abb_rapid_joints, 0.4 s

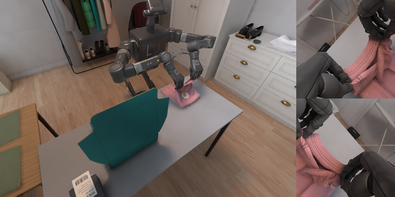R joints 98 40 -78 117 64 -78 58, 499 -81 140, -1 3 -100, 94 34 0, 0, tips 16 44 121, 22 57 125, 4 56 124, -13 53 122, -28 55 109. L joints 95 38 -75 116 62 -81 59, 496 66 140, -1 -4 -100, -94 34 0, 0, tips 13 -36 125, 18 -50 125, 5 -49 126, -13 -47 122, -28 -49 110. Torso joints 190. Base. Camera 1022 -668 782, -59 39 -71, 56 83 -1
T_ROB_R: MoveAbsJ [97.7,40.4,-78.4,116.6,63.9,-78.0,57.7], vmax, fine, tool0;
T_ROB_R: g_MoveTo 0.0;
T_ROB_R: Set_thumb [16.3,44.1,121.3];
T_ROB_R: Set_index [21.6,57.2,124.6];
T_ROB_R: Set_middle [4.2,56.4,124.2];
T_ROB_R: Set_ring [-12.6,53.1,122.0];
T_ROB_R: Set_little [-27.8,55.2,109.4];
T_ROB_L: MoveAbsJ [95.2,37.7,-75.5,116.3,62.4,-80.8,58.8], vmax, fine, tool0;
T_ROB_L: g_MoveTo 0.0;
T_ROB_L: Set_thumb [13.2,-36.4,125.3];
T_ROB_L: Set_index [17.9,-50.3,125.4];
T_ROB_L: Set_middle [4.9,-49.4,125.6];
T_ROB_L: Set_ring [-12.6,-47.1,122.0];
T_ROB_L: Set_little [-28.1,-48.9,109.5];
Set_torso [189.9];
Set_base [0.0,0.0,0.0];

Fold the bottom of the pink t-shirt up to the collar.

T_ROB_R: MoveAbsJ [93.8,43.0,-81.0,124.1,58.8,-76.7,62.6], vmax, fine, tool0;
T_ROB_R: Set_thumb [17.3,56.9,115.7];
T_ROB_R: Set_index [20.3,47.6,121.0];
T_ROB_R: Set_middle [4.5,52.1,122.3];
T_ROB_R: Set_ring [-12.5,53.8,121.6];
T_ROB_R: Set_little [-27.7,55.6,109.4];
T_ROB_L: MoveAbsJ [91.3,39.9,-78.3,124.1,57.1,-79.7,63.7], vmax, fine, tool0;
T_ROB_L: Set_thumb [17.8,-64.0,114.1];
T_ROB_L: Set_index [19.6,-34.6,119.1];
T_ROB_L: Set_middle [4.5,-44.0,122.6];
T_ROB_L: Set_ring [-12.5,-46.8,121.9];
T_ROB_L: Set_little [-27.9,-49.8,109.5];
